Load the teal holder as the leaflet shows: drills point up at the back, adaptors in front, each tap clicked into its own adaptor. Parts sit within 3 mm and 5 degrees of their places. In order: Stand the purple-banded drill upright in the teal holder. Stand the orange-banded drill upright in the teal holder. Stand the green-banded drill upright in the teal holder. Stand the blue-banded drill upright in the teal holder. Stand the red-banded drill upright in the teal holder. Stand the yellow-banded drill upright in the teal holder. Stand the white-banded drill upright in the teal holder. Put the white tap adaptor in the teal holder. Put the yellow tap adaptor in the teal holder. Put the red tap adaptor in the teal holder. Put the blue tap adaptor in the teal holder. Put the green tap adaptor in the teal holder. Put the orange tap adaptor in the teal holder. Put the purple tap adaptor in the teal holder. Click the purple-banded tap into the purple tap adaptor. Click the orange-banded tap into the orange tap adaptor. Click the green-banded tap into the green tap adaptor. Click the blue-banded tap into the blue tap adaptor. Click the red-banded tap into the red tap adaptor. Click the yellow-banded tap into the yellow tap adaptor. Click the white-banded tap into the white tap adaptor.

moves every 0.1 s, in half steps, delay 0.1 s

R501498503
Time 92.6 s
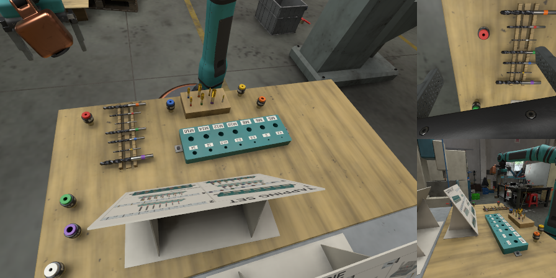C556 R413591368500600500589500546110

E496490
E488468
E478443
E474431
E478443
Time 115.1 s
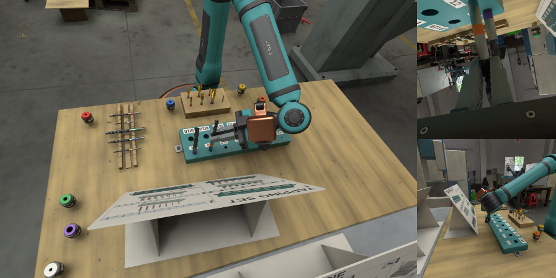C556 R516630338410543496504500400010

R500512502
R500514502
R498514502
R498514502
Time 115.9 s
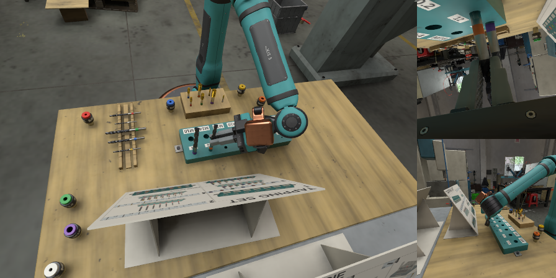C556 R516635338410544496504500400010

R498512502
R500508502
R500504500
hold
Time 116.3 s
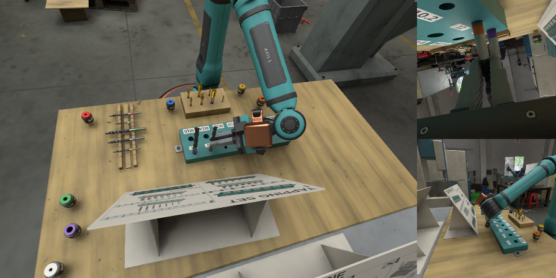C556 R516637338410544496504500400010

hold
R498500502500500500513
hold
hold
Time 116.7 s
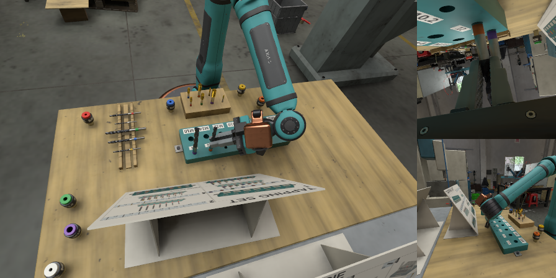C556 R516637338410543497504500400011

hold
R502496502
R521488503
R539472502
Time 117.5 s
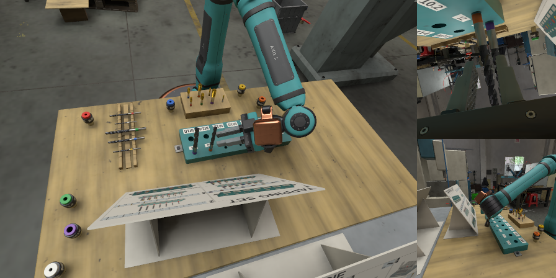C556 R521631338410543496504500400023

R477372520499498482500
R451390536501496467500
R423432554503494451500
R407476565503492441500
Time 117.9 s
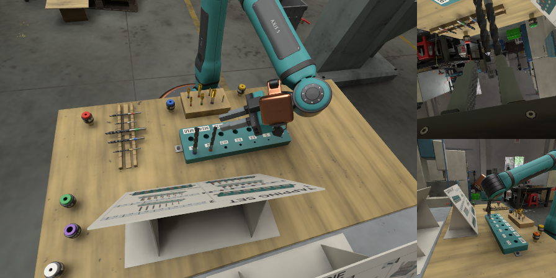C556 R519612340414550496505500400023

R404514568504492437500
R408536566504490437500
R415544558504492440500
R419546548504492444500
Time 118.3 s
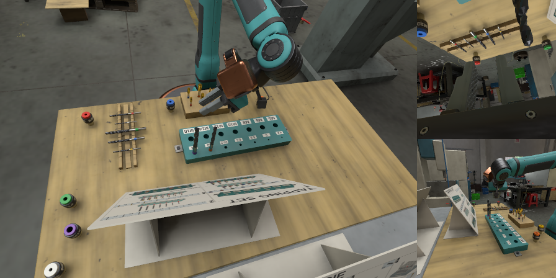C556 R505611350434575495509501400023

R422544540504492448500
R423542532503492450500
R424540526504494451500
R423540521505494453500
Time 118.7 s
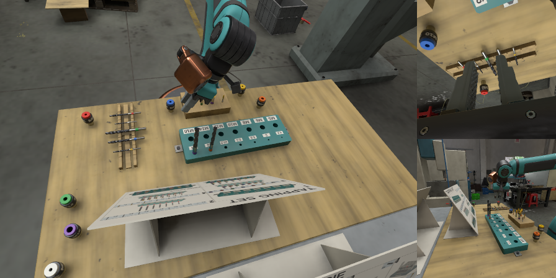C556 R494618356456589495512501401023

R420540513507494453500
R416540508507494451500
R411538502507494450500
R402542496509494447500
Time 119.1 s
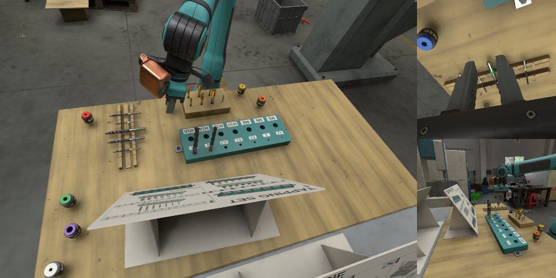C556 R481625359484599498516501401023

R395542489510492445500
R387546485512492441500
R382548483511492439500
R385550484513492441500
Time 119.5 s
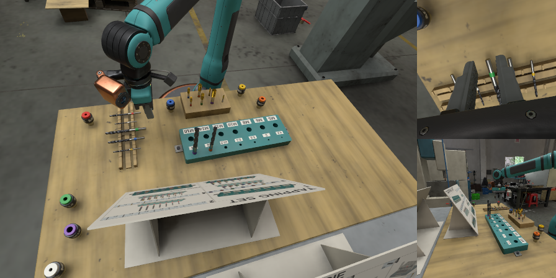C556 R465632357513599503520500402023

R394552484511492446500
R421556487509494459500
R453556495
R480544500
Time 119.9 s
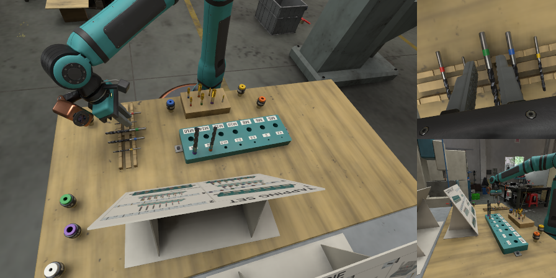C556 R449640354541591510524500403023

hold
hold
hold
R501500503500500500500
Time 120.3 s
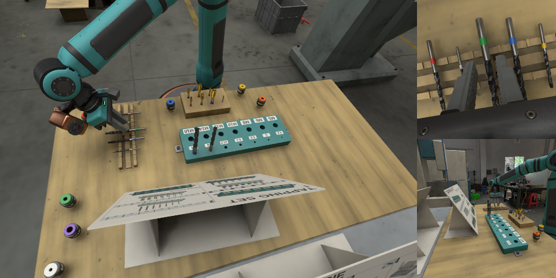C556 R446646354545588511525500403023

hold
hold
hold
R502512501
R503528502
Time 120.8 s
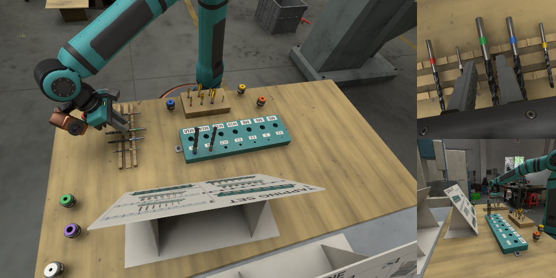C556 R446646354545588511525500403023

R503540502
R500540503
R500528503
hold
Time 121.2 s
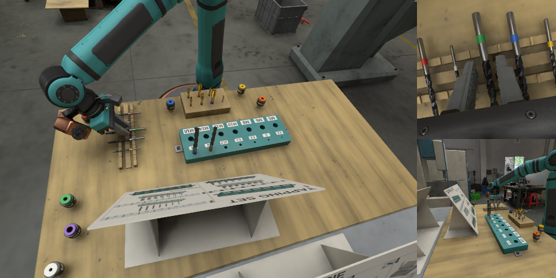C556 R446652354545588511525500403023

hold
R500500503500500500477
hold
hold
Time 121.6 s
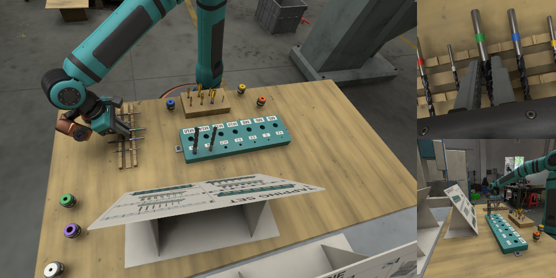C556 R446653354545588511525500403013

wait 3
R502478501
R503456502499500502500
R518428505499502509500
R541412511495502518500
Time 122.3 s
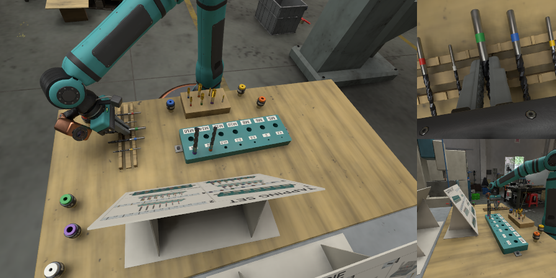C556 R446652354545588512525500403008

R569412517491504533500
R595420523490506545500
R612432526487508553500
R619442528487508558500
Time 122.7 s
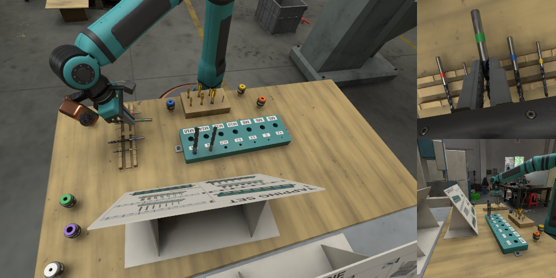C556 R455639356533594508523500403008

R616450526486508556500
R611454523488508554500
R603458516488506551500
R594460509490506548500
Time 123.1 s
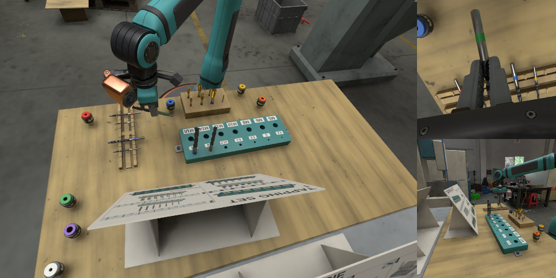C556 R473631359503600502519501402008

R589462503490506546500
R585462498490506544500
R582462491491506543500
R581462488493506543500
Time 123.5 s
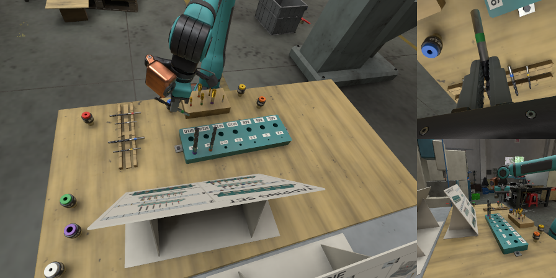C556 R487625360477597497515501401008

R582462482493506544500
R583460475495506546500
R583458469495506547500
R589456459494508551500
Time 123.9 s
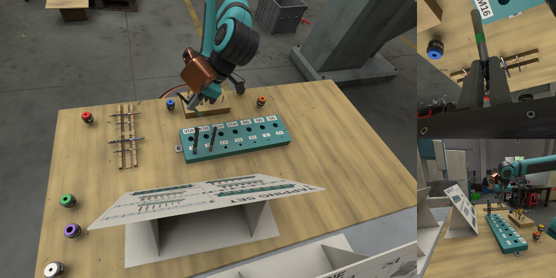C556 R499619358455589494512500401008

R595452450494508557500
R605456442494508560500
R611466437496510566500
R602494443496508560500
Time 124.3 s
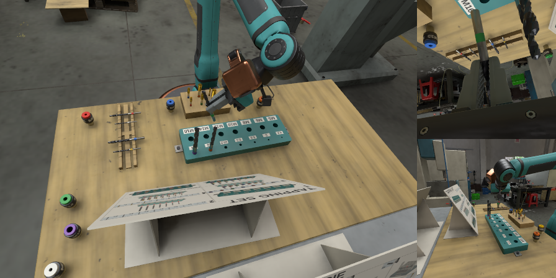C556 R513613351431572494508500400008

R584536455497508549500
R556572471499506533500
R530598485501504518500
R511602494
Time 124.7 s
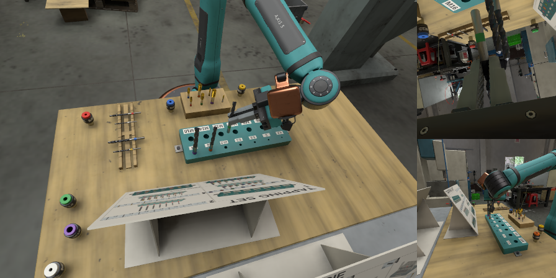C556 R528615343414550496505499400008

R502590500
R500564500500500500500
R500538502
hold
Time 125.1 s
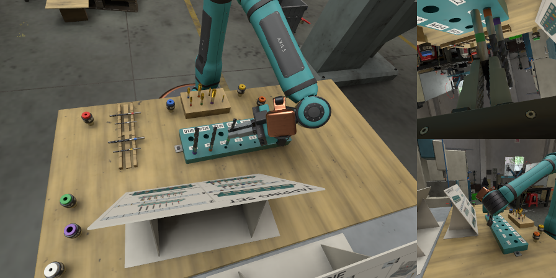C556 R529630342412547497504500400008

hold
hold
hold
hold
R498500502
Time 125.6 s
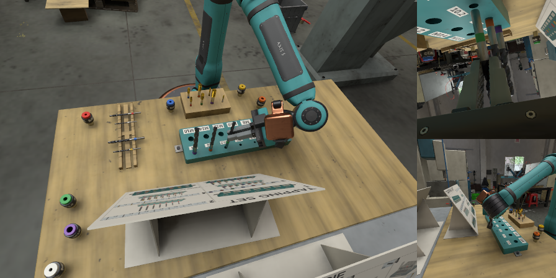C556 R529632342412547497504500400008

R496502503
R496506503
R498510502
R498512502
R500514500
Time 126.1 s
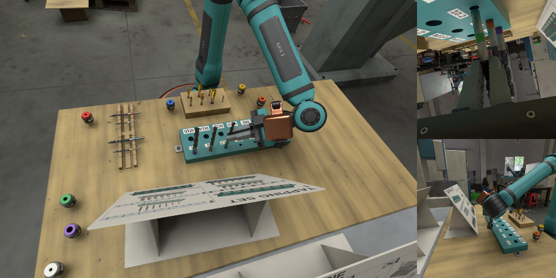C556 R529633342412547497504500400008

R498514500
R498514500
R498514502
R498514502
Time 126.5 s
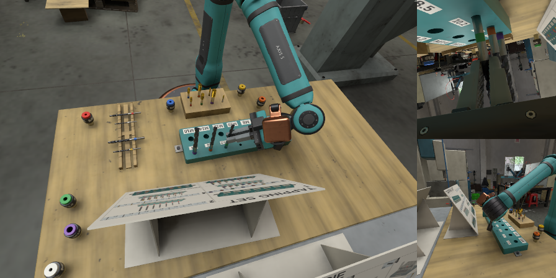C556 R529635342412547497504500400008

R500514502
R500514500
R498514500
R498510502
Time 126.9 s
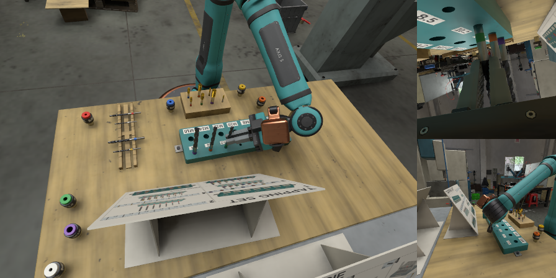C556 R529638342412547497504500400008

R498506502
hold
hold
hold
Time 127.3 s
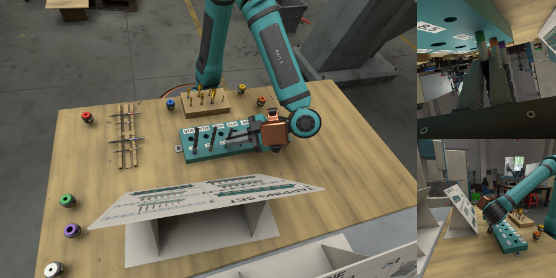C556 R529639342412547497504500400008

R498500502500500500513
hold
hold
hold
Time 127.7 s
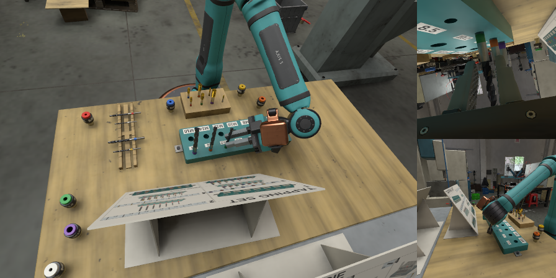C556 R529640342412547497504500400021

R506494501
R525484502
R539464502
R537436502
R525406502
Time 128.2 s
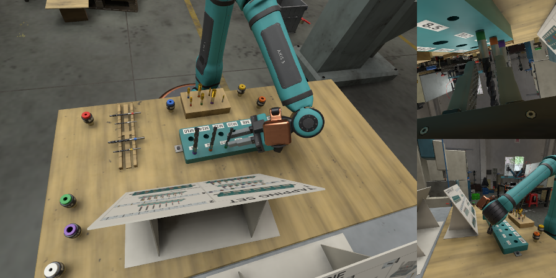C556 R532638342412547497504500400021

R509382505
R493370507499500494500
R468374515501498482500
R442396528500496465500
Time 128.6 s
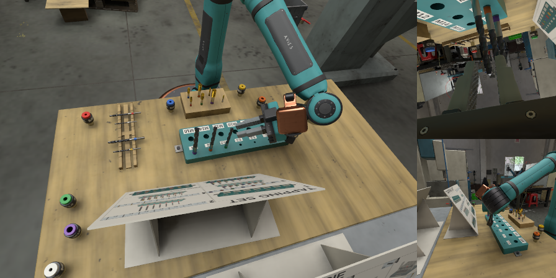C556 R535623342412548497504500400021

R413436539502494449500
R398476545502492439500
R393512549503490437500
R397532547503490437500
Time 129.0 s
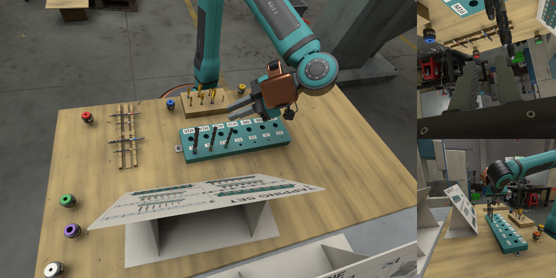C556 R524611347425566496506500400021

R404540540503492440500
R411542532503492444500
R413540525505492448500
R414540519504492450500
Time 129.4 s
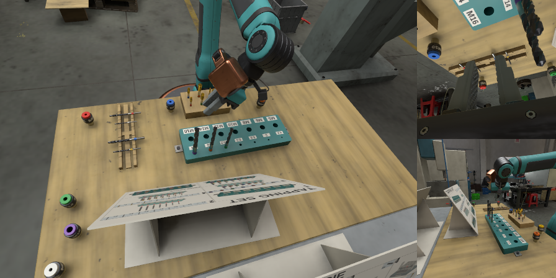C556 R508616353450587495510501401021

R415538514505494451500
R415536510505494452500
R415534503506494452500
R413534499506494451500
